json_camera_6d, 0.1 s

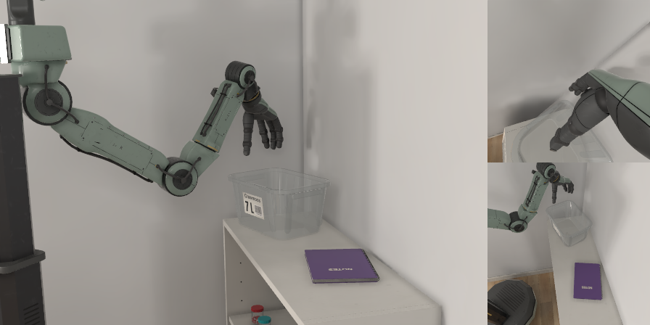R 45 -48 1954, 3 98 19, 52 -17 83, 115, tips 19 -13 148, 27 125 149, 5 126 150, -16 126 145. Camera 543, -3 -98 -18
{"arm": {"position": [0.045, -0.048, 1.954], "rotation": [-0.851, -0.075, 0.520, 0.525, -0.173, 0.834], "gripper": 0.115, "thumb": [0.019, -0.013, 0.148], "index": [0.027, 0.125, 0.149], "middle": [0.005, 0.126, 0.150], "ring": [-0.016, 0.126, 0.145]}}

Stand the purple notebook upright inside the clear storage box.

{"arm": {"position": [0.045, -0.048, 1.954], "rotation": [-0.851, -0.075, 0.520, 0.525, -0.173, 0.834], "gripper": 0.115, "thumb": [0.019, -0.013, 0.148], "index": [0.027, 0.125, 0.149], "middle": [0.005, 0.126, 0.150], "ring": [-0.016, 0.126, 0.145]}}
